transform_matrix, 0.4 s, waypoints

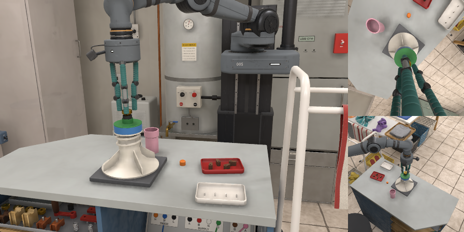R 551 -341 212, 0 0 -100, 19 98 0, 36. Camera 1385 13 436, -93 -23 -28, -24 97 -2
matrix: -0.981 0.192 0.000 0.551 0.192 0.981 0.003 -0.341 0.000 0.003 -1.000 0.212; gripper: 0.036

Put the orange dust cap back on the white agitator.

matrix: -0.981 0.196 0.000 0.536 0.196 0.981 0.003 -0.309 0.000 0.003 -1.000 0.250
